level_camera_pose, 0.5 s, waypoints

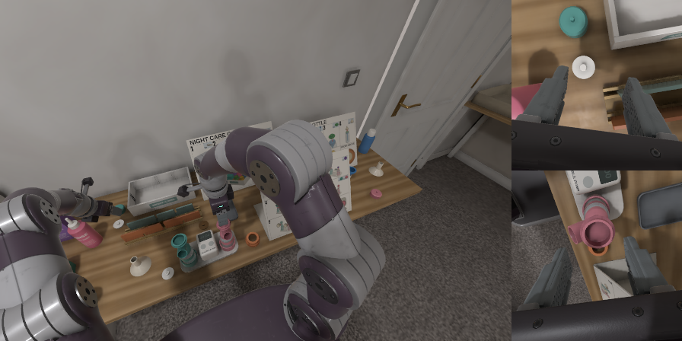R -112 563 360, -1 100 2, -33 -2 94, 58. L -570 674 434, -11 90 43, 99 10 5, 61. Base. Camera 811, 0 71 70, 100 0 0
R472641340499600502467498594058 L357668358489590543599510505061 B500500500

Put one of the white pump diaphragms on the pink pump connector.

L350680361483588544593500537061
